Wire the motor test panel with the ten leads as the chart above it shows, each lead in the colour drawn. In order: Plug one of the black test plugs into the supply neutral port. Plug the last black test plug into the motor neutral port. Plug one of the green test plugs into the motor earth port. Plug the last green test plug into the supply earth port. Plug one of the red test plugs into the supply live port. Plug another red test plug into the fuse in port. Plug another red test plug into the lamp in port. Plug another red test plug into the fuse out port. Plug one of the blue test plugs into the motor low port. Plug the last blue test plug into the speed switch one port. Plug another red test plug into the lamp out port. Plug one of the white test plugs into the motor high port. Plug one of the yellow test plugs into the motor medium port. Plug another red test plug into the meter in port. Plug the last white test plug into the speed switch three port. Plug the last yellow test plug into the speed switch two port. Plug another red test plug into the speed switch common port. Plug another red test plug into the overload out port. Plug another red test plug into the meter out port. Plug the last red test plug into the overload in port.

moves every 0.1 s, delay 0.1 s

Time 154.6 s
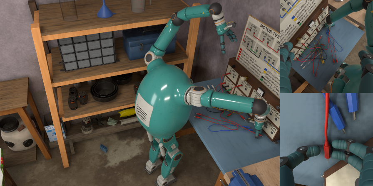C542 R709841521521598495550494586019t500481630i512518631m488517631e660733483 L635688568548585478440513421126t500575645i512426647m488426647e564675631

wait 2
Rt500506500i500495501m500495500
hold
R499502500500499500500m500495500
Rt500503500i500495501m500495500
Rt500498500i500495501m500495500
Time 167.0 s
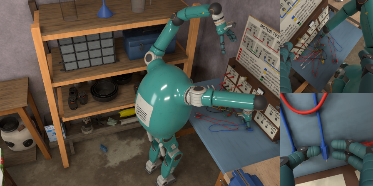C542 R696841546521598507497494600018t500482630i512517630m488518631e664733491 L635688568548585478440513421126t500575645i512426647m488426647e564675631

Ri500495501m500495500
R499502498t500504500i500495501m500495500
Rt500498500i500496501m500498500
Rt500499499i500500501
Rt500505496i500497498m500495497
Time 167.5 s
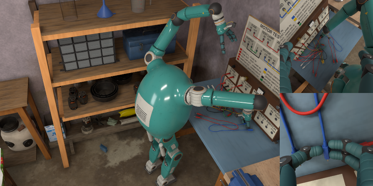C542 R695841546521598507497494600009t500485630i512511630m488512631e664733491 L635688568548585478440513421126t500575645i512426647m488426647e564674631

Rt500512493i500493496m500491495
Rt500516490i500488493m500488492
Rt500514491i500489494m500489493
R500497499t500513492i500489495m500489494
R500487499
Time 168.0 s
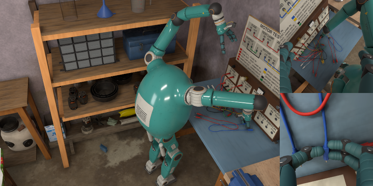C542 R695841545520598506497494600005t500488629i512510629m488511630e664733491 L635688568548585478440513421126t500575645i512426647m488426647e564675631

R500475501t500510494i500492496m500491496
R500464501500499500500e490482489
R497458506500497500500e489480489
R494456515501494500500e491483493
R489464525500491500500t500511493i500491495m500490495e497487503
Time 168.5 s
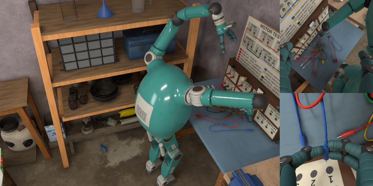C542 R694823548521598508492493599005t500488629i512510630m488510630e659725485 L635688568548585478440513421126t500575645i512426647m488426647e564674631

R485476537500490500500e505490518
R482489545500491500500t500510494m500491495e511492530
R480497547500491500500e513495536
R483502548501491500500
R489508548501491500500
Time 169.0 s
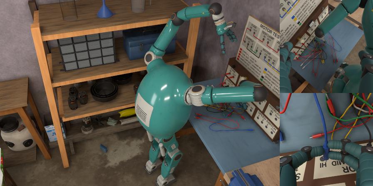C542 R686816569520597511477493597005t500488629i512510630m488510630e663721496 L635688568548585478440513421126t500575645i512426647m488426647e564674631

R499516542501492500500
R510522531501494500500
R517524517501496500500
R516520508t500512492i500490494m500490494
R511512504
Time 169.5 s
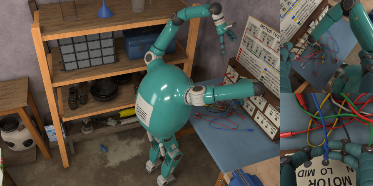C542 R689826585518597514466492594005t500488629i512510630m488510630e669727514 L635688568548585478440513421126t500575645i512426647m488426647e564674631

R505505501t500510494i500491495m500491495
hold
hold
hold
R501501500499499500500
R504501500
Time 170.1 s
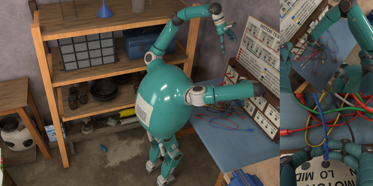C542 R691828586518597515466492594005t500488629i512510630m488510630e669730516 L635688568548585478440513421126t500575645i512426647m488426647e564674631

R506501501e500499504
R508500502
R507500503
R507500502
R508500503
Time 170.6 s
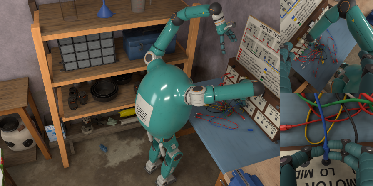C542 R694828587518597514465493593005t500488629i512510630m488510630e670730518 L635688568548585478440513421126t500575645i512426647m488426647e564674631

R511499504
R513499504t500512492i500489493m500490494
R514499504t500513492i500488493m500489494
R515499504t500514491i500488492m500488493
R513500504t500514490i500488494
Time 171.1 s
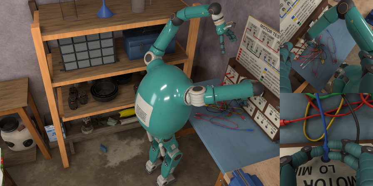C542 R697828588517598514465493593005t500488629i512510629m488510630e670732519 L634688568548585478440513421126t500575645i512426647m488426647e564674631

hold
hold
R508499502
R504499501
R503500501
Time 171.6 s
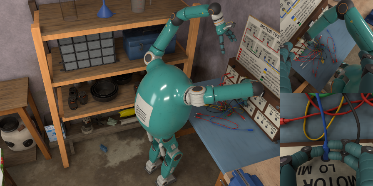C542 R697828588518597514465493593005t500488629i512510629m488510630e670732518 L634688568548585478440513421126t500575645i512426647m488426647e564674631

hold
hold
hold
R502500501t500511493i500491496m500491495
R501500500t500504498i500497499m500497499
R500500500t500499500i500501500m500501500
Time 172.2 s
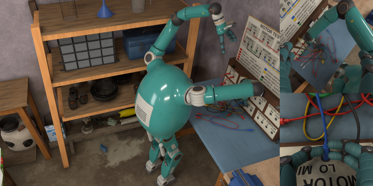C542 R697828588518597514465493593005t500488629i512510630m488510630e670732518 L635688568548585478440513421126t500575645i512426647m488426647e564674631

R500499500t500498500i500502500m500502500
R495494498t500497500i500503500m500504500
R489487495t500496500i500504500m500505500e497487493
R483478493t500495500i500505500m500505500
R479471492t500497500
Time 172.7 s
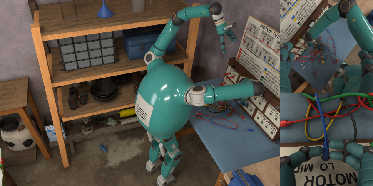C542 R695825587518597514465493593012t500485629i512513630m488514630e669729516 L635688568548585478440513421126t500575645i512426647m488426647e564674631

R478463492
R478460492
R479458493e488476483
R479458493i500501500
R480459494
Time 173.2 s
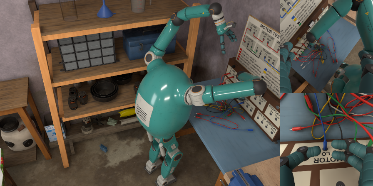C542 R682804582519597515465493593018t500481629i512517630m488517630e663715505 L635688568548585478440513421126t500575645i512426647m488426647e564674631

R481462494499499501500
R484468495
R487475496
R493486498
hold
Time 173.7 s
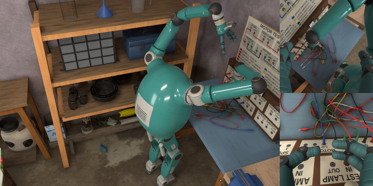C542 R673786580518597514464493593019t500481629i512518630m488517630e659710499 L635688568548585478440513421126t500575645i512426647m488426647e564674631

R500500500
hold
hold
B495501500
B489502499
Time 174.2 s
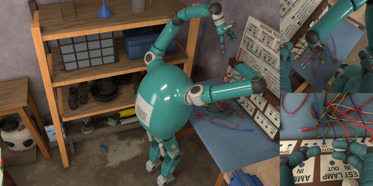C542 R673786579517597514464493593019t500481629i512518630m488517630e658710499 L635688568547585478440513421126t500575645i512426647m488426647e564674631

B489503499
hold
hold
hold
hold
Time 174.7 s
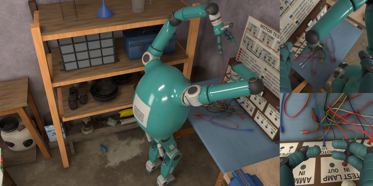C542 R670786578517597514464493593019t500481629i512518630m488517630e655710498 L632688567547585478440513421126t500575645i512426647m488426647e561675630

hold
hold
hold
hold
hold
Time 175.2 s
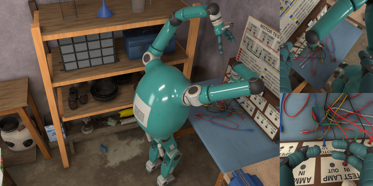C542 R670786578518597514464493593019t500481629i512518630m488517630e655710498 L631688567548585478440513421126t500575645i512426647m488426647e561674630

hold
R504504492
R509510484
R515517474
R519521468
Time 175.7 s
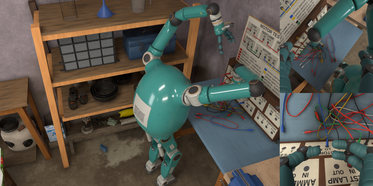C542 R674790572518597514465493593019t500481629i512518630m488517630e655713492 L631688567548585478440513421126t500575645i512426647m488426647e561674630

R522524463
R523525461500501500500
R524525460500505500500e491511475
R523525460500510500500
R524525461499513499500
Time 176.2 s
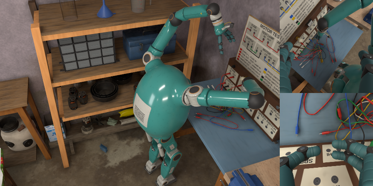C542 R685802553518598513469493595019t500481629i512518630m488517630e652719480 L631688567548585478440513421126t500575645i512426647m488426647e561674630

R523527461499514500500
R522530463500514500500
R519534467500514500500
R514539476499513500500
R509540486499510499500e511509511
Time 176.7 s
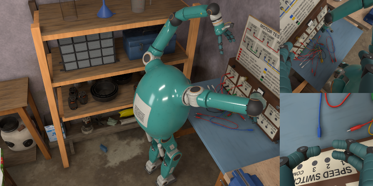C542 R696821533520598507496494600019t500481629i512518630m488517630e650726474 L631688567548585478440513421126t500575645i512426647m488426647e561674630

R504534494500506499500e511507513
R501525498
R500513500500500500500
hold
hold
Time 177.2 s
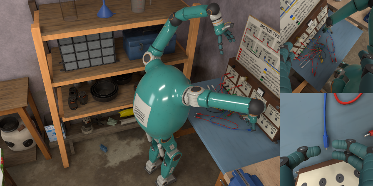C542 R697832531521598506501494600019t500481629i512518630m488517630e654729478 L631688567548585478440513421126t500575645i512426647m488426647e561674630

hold
R501509501500501500500
R501518502
R500521501500501500500
R500517500
R500512500
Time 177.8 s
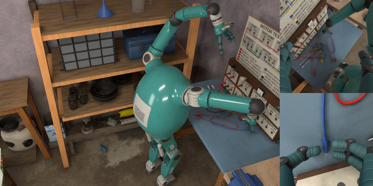C542 R697839532521598505502494600019t500481629i512518630m488517630e657732482 L632688567548585478440513421126t500575645i512426647m488426647e561674630

R500508500
R500504500
Ri500500501
R500501500
Rt500500501
Rt500504500i500497501m500496500
Rt500505500i500496501m500495500
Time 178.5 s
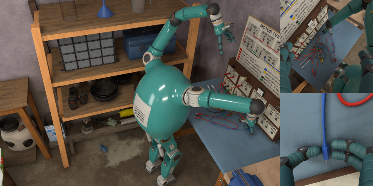C542 R698841532521598506503494600018t500482629i512517630m488517630e657733482 L631688567548585478440513421126t500575645i512426647m488426647e561674630

Ri500496501
Rt500503500i500496501m500495500
Rt500503500i500496501m500495500
Rt500498500i500496501m500500501
Ri500496501m500501500
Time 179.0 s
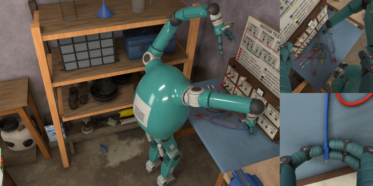C542 R698841532521598506502494600007t500487630i512512630m488511631e657733482 L631688567548585478440513421126t500575645i512426647m488426647e561674630

Rt500503498i500499499m500497498
Rt500510494i500495497m500492495
Rt500516491i500491495m500487493
R500500499t500515491i500490494m500487493
R500491499i500489494
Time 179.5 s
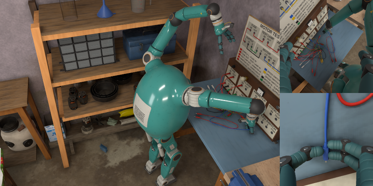C542 R698841532521598506503494600005t500488628i512510629m488510630e657733482 L631688567548585478440513421126t500575645i512426647m488426647e561674630

R500480500500499500500t500513491
R499470504499493499500t500511494i500492496m500489495
R496467508497486499500
R493471516497483499500
R493478523497482500500t500511493i500491495e502491508
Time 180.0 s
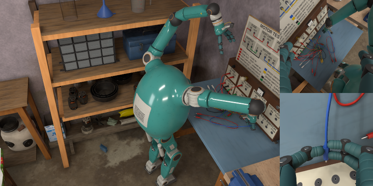C542 R697830533521598506492496600005t500488629i512510630m488510631e654729478 L631688567548585478440513421126t500575645i512426647m488426647e561674630

R504491524497483500500e509493519
R516502523497485499500
R521507515498491499500
R518508508
R510504503
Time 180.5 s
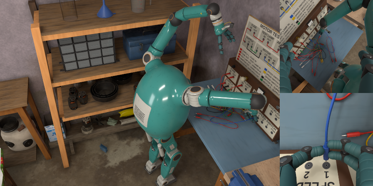C542 R701826544521598506466501594005t500488629i512510630m488510631e658727487 L631688567548585478440513421126t500575645i512426647m488426647e561674630

R503502501
hold
R500500500
hold
R501500500500499500500
R502500500
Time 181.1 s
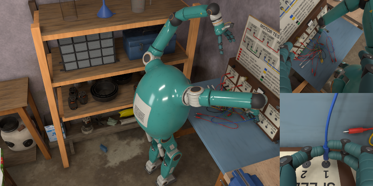C542 R703828545521598506465501594005t500488629i512510630m488510631e659728489 L631688567548585478440513421126t500575645i512426647m488426647e561674630

R504500500500499500500
R507500501
R508500502
R507500503
R507500503
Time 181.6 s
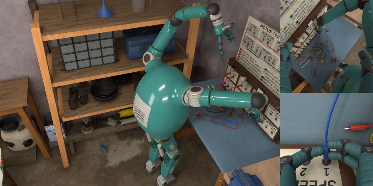C542 R706828546521598507464501593005t500488629i512510630m488510631e660729490 L631688567548585478440513421126t500575645i512426647m488426647e561674630

R510500503t500513492i500490495m500487494
R512499504t500514491i500489494m500486493
R513499504t500516489i500487492m500485491
R514499505i500487492
R514499505
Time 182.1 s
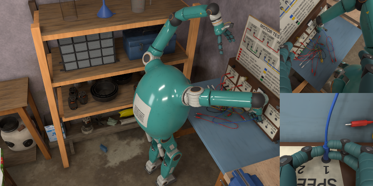C542 R709828546520598506464501593004t500488629i512509630m488510631e661730492 L631688567548585478440513421126t500575645i512426647m488426647e561674630

R513499504
hold
R510499503
R505499502
R503499501
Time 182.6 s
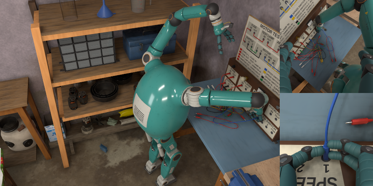C542 R709828547520598506464502593004t500488629i512509630m488510631e661730493 L631688567548585478440513421126t500575645i512426647m488426647e561674630

hold
hold
hold
R501499501t500514490i500489493m500487492
R500499500t500506495i500496497m500495496
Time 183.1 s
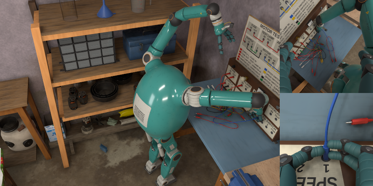C542 R709828547521598506464502593004t500488629i512509630m488510631e661730492 L631688567548585478440513421126t500575645i512426647m488426647e561674630

R500499500t500496500i500505500m500504499
R499498500t500493501i500508501m500507500
R492491498501501500500t500492501i500508500m500508500
R483485496501504500500t500495500i500505500m500505500e492488489
R470484499502515499500t500499500i500502500m500502500
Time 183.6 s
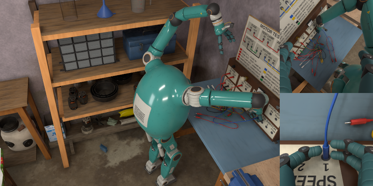C542 R707825546521598507465501594018t500481630i512517630m488517630e659727489 L632688567548585478440513421126t500575645i512426647m488426647e561674630

R460488506503526498500
R462497521504532497500e503501506
R474505536504534496500e514507527
R495512542504534496500
R513515539503531496500
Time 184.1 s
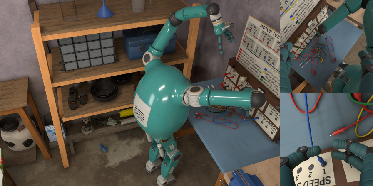C542 R691823556529596501514495599019t500481630i512518630m488518630e662728497 L631688567548585478440513421126t500575645i512426647m488426647e561675630

R514520524502521497500
R506521510502511498500
R501514501
R500505500
R500501500500500500500
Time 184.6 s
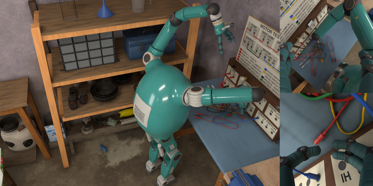C542 R696831565532595496540491591019t500481630i512518630m488518630e666733507 L631688567548585478440513421126t500575645i512426647m488426647e561674630

hold
Rt500496500i500504500m500504500
Rt500490501i500510500m500510500
Ri500509500m500509500
Rt500494500
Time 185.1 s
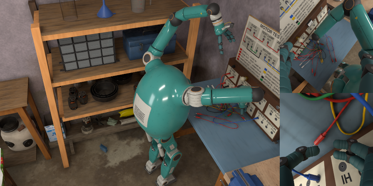C542 R696832565532595496540491591031t500475630i512524630m488524630e666733508 L631688567548585478440513421126t500575645i512426647m488426647e561675630

hold
Rt500499499
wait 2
R500501500
R501509499
R501518499
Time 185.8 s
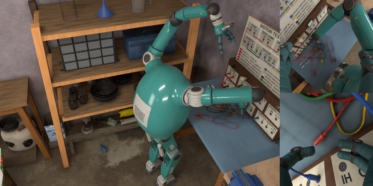C542 R696833565532595496540491591039t500471629i512528631m488527630e666734508 L631688567548585478440513421126t500575645i512426647m488426647e561674630

R500520499
R500517500
R500513500e501505506
R500508500
R500503500
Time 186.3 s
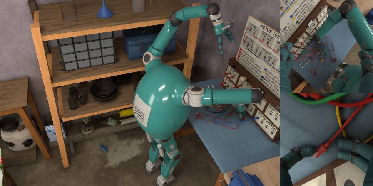C542 R696841565532595495540491591039t500471629i512528631m488527630e667738510 L631688567548585478440513421126t500575645i512426647m488426647e561674630

R499503500
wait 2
Rt500505501i500495500m500495500
hold
Rm500495500
Ri500495500m500495500
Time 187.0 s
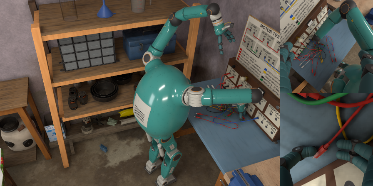C542 R696841565532595495540491591031t500475629i512524630m488524630e667738511 L631688567548585478440513421126t500575645i512426647m488426647e561674630

Rt500502500m500495500
Ri500496500m500495500
Rt500503500i500496500m500495500
Rt500503501i500496501m500495500
Rt500504501i500496501m500495500
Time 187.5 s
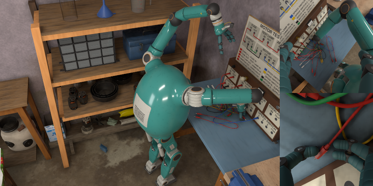C542 R696841565532595496540491591022t500478629i512519630m488516630e667738511 L631688567548585478440513421126t500575645i512426647m488426647e561674630

Rt500504500i500496501m500495500
Rt500504500i500496501m500495500
Rt500504500i500496501m500495500
Rt500504500i500496501m500495500
Rt500504500i500496501m500495500
